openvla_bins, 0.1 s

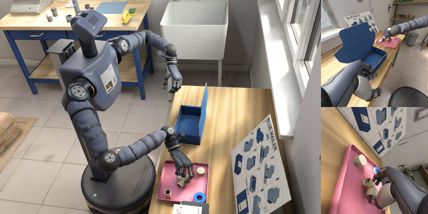R 102 330 1367, -10 97 23, 75 22 -62, 34, tips 15 24 124, 24 74 125, 6 72 124, -10 40 65, -21 39 59. L 43 -101 1671, -37 85 38, -65 -52 55, 32, tips 15 -23 124, 21 -70 125, 4 -71 126, -12 -71 122, -27 -73 109. Base. Camera 1961, -9 -75 -65

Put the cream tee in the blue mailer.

128 128 128 128 128 128 82 128 126 129 128 128 128 128 128 128 128 128 128 128 128 128 128 128 128 128 128 128 85 128 128 128 128 128 128 128 128 128 128 128 128 128 128 128 128 128 128
